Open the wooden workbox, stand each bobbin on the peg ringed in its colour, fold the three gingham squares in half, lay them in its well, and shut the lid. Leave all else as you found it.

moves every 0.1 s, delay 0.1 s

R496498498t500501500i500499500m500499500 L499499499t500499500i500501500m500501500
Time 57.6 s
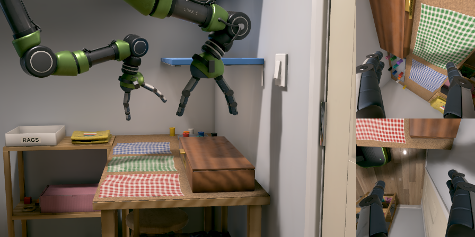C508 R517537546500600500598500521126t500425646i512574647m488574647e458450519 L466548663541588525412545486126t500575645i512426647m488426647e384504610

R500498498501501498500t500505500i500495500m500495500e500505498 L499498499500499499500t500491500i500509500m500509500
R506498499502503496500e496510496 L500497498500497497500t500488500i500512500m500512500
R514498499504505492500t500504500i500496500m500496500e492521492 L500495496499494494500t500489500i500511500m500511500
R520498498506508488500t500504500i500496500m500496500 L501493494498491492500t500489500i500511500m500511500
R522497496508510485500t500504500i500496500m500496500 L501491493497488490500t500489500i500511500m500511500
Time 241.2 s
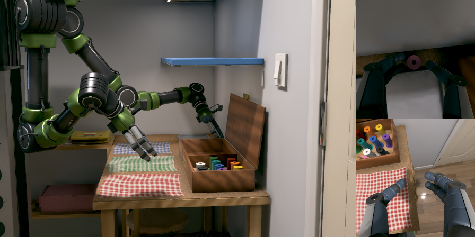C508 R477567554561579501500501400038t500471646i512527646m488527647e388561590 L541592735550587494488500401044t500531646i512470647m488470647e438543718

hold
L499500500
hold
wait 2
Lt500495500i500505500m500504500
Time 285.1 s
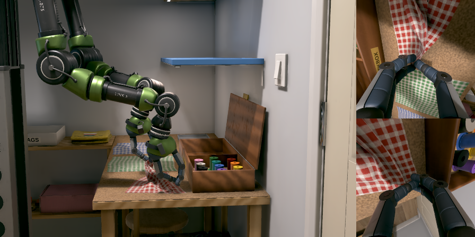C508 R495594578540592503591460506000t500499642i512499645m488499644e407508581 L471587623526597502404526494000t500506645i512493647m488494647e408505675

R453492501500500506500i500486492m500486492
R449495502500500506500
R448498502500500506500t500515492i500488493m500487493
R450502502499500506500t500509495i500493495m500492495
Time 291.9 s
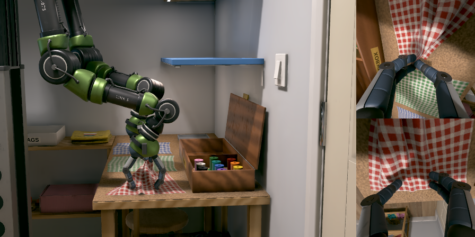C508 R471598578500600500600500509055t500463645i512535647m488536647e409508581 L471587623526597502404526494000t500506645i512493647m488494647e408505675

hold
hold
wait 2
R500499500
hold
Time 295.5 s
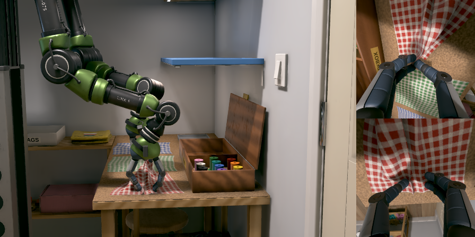C508 R472599578501600500600499509031t500478645i512526647m488526647e410508581 L471587623526597502404526494000t500506645i512493647m488494647e408505675

Rt500504500i500495500m500495500
Rt500504500i500495500m500495500
Rt500504500i500495500m500495500
R496501500t500504500i500495500m500495500
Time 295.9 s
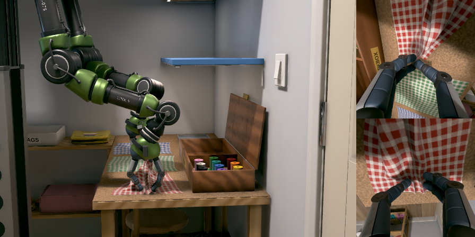C508 R472599578501600500600499509023t500483645i512523647m488522647e410508581 L471587623526597502404526494000t500506645i512493647m488494647e408505675

Rt500504500i500495500m500495500
R496502500t500504500i500495500m500495500
Rt500504500i500494500m500495500
Rt500504500m500495500
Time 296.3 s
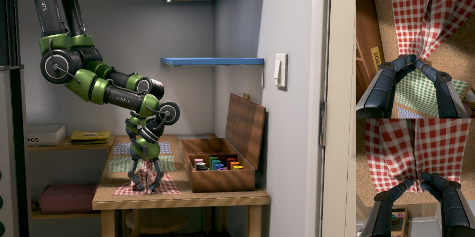C508 R472599578501600500600499509013t500488645i512519647m488517647e410508581 L471587623526597502404526494000t500506645i512493647m488494647e408505675

Rt500504500i500494500m500495500
Rt500505500i500494500m500494500
Rt500505500i500494500m500494500
R497502500t500505500i500494499m500494499
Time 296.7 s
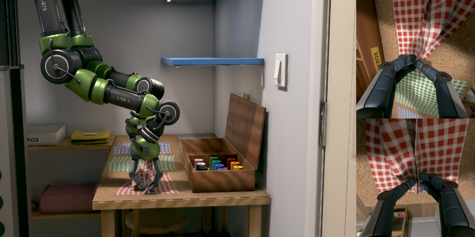C508 R472599578501600500600499509004t500493645i512514647m488513647e410508581 L471587623526597502404526494000t500506645i512493647m488494647e408505675

Rt500505500i500494499m500494499
Ri500494500m500498500
Rt500501500i500494500
R498502501i500494499
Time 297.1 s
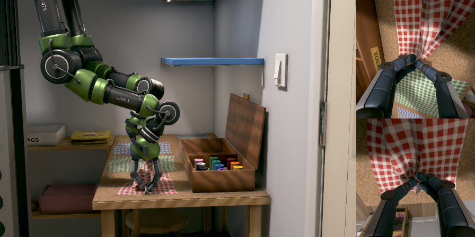C508 R472599578500600500600500509000t500496646i512511647m488512647e410508581 L471587623526597502404526494000t500506645i512493647m488494647e408505675

Rt500507497i500494498m500494498
R497502501t500517491i500487494m500487494
Rt500525485i500480490m500480490
R497501500t500526483i500479489m500478489
R497501500
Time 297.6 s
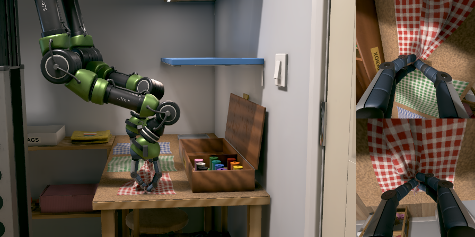C508 R472599578500600500600500509000t500498645i512509647m488510647e410508581 L471587623526597502404526494000t500506645i512493647m488494647e408505675

hold
R498502500
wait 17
R498497500500500498500 L499496501
R498491499500500495500 L499493501
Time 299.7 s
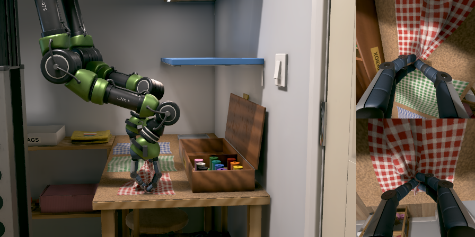C508 R472599578500600500600500509000t500498645i512509647m488510647e410508581 L471587623526597502404526494000t500506645i512493647m488494647e408505675

R499483498500500490500 L500489501500500496500
R500475497501500486500 L501486501500499493500
R501471497501500484500 L502484501500499489500
R502470498501500482500 L504483501500499487500
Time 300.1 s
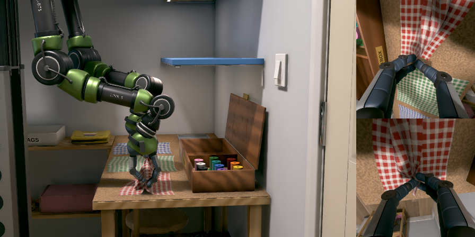C508 R472594577510599501599490509000t500498645i512509647m488510647e404508582 L471584623530595502405530494000t500506645i512493647m488494647e407505676

R504471499501500481500 L506484501501499486500
R506472499501500480500 L508484501501499485500
R509473499502500479500 L508485501501499485500
R511473499502500478500 L509484501501499485500
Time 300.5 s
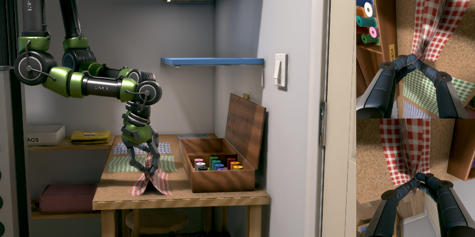C508 R475584576532595502594468508000t500498645i512509647m488510647e389509582 L474578623545589503411545493000t500506645i512493647m488494647e401507679

R512474500502500478500 L508484501501499486500
R512474501501500478500 L509484501501499486500
R513474502501500479500 L509483502501500486500
R513475502501500479500 L510484502501500486500
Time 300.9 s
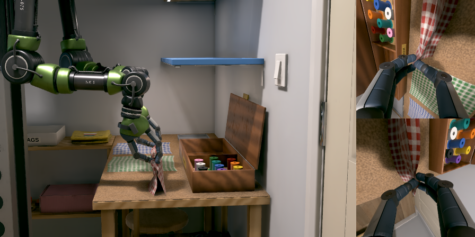C508 R479576576553585504584447507000t500498645i512509647m488510647e379507583 L477573623558581505419558493000t500506645i512493647m488494647e398508681

R513478502501500482500 L509486502501500488500
R510482501501500485500 L508488501501500490500
hold
L502496500500500496500
